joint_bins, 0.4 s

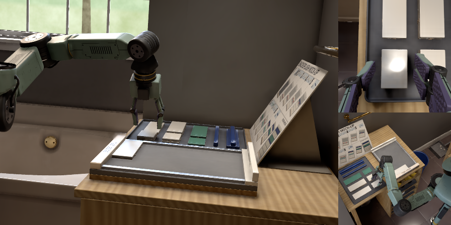R joints -77 108 75 117 90 101 -110, 659 189 63, 17 35 -92, 94 -35 4, 61. Torso joints 570. Base. Camera 378 -1171 360, 24 95 -19, 97 -23 7

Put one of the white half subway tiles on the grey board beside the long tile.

128 128 128 128 128 128 129 130 128 128 128 128
